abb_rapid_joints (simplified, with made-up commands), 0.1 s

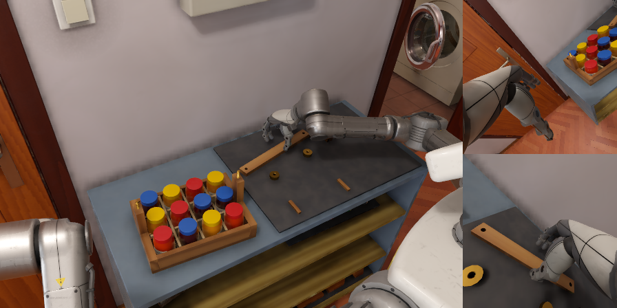R joints 47 52 -47 111 39 -79 59, 688 -238 60, 0 0 -100, 100 2 0, 56, tips 13 15 134, 26 87 136, 7 87 136, -11 43 71. L joints 20 80 14 111 88 -87 7, 548 517 265, 0 0 -100, -94 34 0, 104, tips 9 10 133, 25 -112 135, 7 -113 135, -11 -113 131. Torso joints 634. Base. Camera 18 555 944, 55 -49 -68, -65 -76 2
T_ROB_R: MoveAbsJ [46.8,52.4,-46.6,111.4,39.3,-79.0,58.6], v10, fine, tool0;
T_ROB_R: g_MoveTo 56.1;
T_ROB_R: Set_thumb [12.7,14.8,134.2];
T_ROB_R: Set_index [25.7,87.0,135.6];
T_ROB_R: Set_middle [6.9,87.0,135.6];
T_ROB_R: Set_ring [-10.6,43.5,71.5];
T_ROB_L: MoveAbsJ [19.7,79.6,14.0,110.8,88.2,-87.0,6.7], v10, fine, tool0;
T_ROB_L: g_MoveTo 103.7;
T_ROB_L: Set_thumb [8.8,9.9,133.1];
T_ROB_L: Set_index [24.9,-112.5,134.8];
T_ROB_L: Set_middle [6.5,-112.6,135.3];
T_ROB_L: Set_ring [-11.3,-113.2,131.3];
Set_torso [633.7];
Set_base [0.0,0.0,0.0];

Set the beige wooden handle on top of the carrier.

T_ROB_R: MoveAbsJ [46.8,52.4,-46.6,111.2,39.2,-79.1,58.6], v30, fine, tool0;
T_ROB_R: g_MoveTo 55.9;
T_ROB_R: Set_thumb [12.4,15.0,134.2];
T_ROB_R: Set_middle [6.8,86.8,135.5];
T_ROB_R: Set_ring [-10.7,43.0,71.1];
